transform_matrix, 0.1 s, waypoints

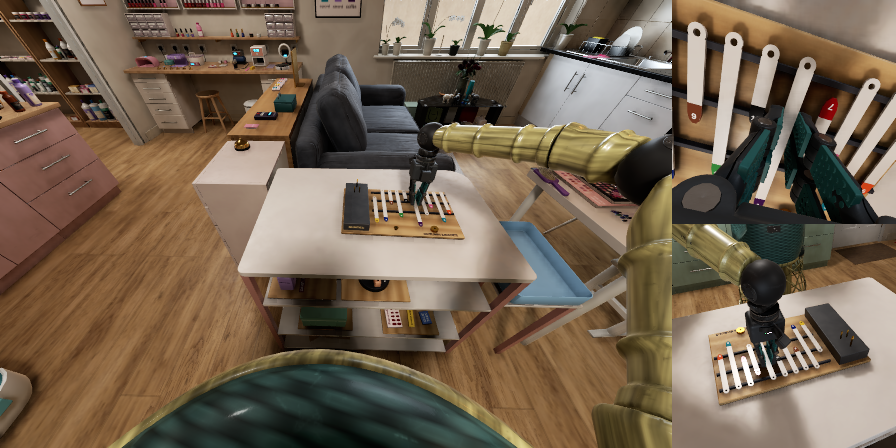R 868 -101 39, -12 -2 -99, 19 -98 0, 14. Camera 129 21 577, 69 18 -70, 26 -97 0
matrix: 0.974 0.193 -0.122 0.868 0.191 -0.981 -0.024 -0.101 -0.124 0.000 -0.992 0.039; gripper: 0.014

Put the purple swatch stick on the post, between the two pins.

matrix: 0.973 0.193 -0.130 0.868 0.191 -0.981 -0.026 -0.101 -0.132 0.001 -0.991 0.040; gripper: 0.009
